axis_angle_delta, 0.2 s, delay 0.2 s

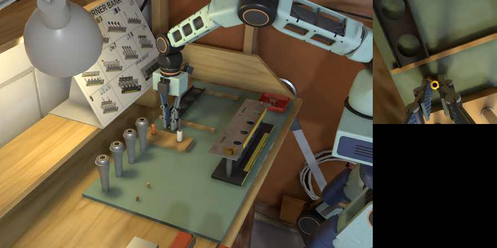R 618 40 36, 0 0 -100, -100 8 0, 14. Base. Camera 55 1199 835, 34 -78 -53, -91 -41 2

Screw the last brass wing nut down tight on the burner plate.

position: -1.0 -0.5 4.3; rotation: 0.00 0.00 1.00 10.7; gripper: 0.0
base: 0.0 0.0 0.0
